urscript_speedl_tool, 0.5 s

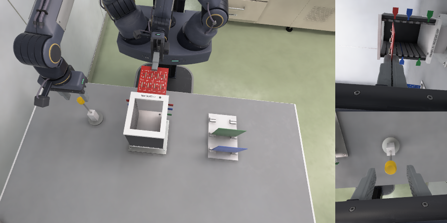R -265 593 295, 0 100 0, -100 0 9, 50. L -19 623 433, -9 0 -100, 0 100 0, 0. Base. Camera 1665, 4 92 39, 100 -4 0

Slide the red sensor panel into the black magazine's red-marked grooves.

speedl(in_tool([0.000, 0.000, 0.000, 0.00, 0.00, 0.00]), a=5) # right
rq_move(140) # right
speedl(in_tool([0.000, 0.007, 0.018, 0.00, 0.01, 0.00]), a=5) # left
rq_move(254) # left
set_base([0.000, 0.000, 0.000])
